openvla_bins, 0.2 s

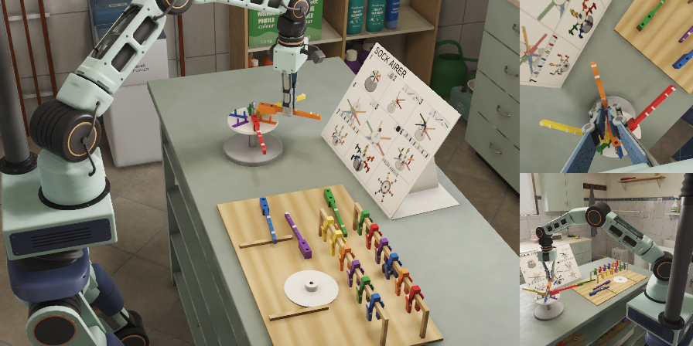R 75 -170 2006, -1 84 55, -37 51 -78, 7. Base. Camera 1980, 0 -83 -55

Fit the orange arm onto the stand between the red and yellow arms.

126 128 133 128 128 128 0 128 128 128
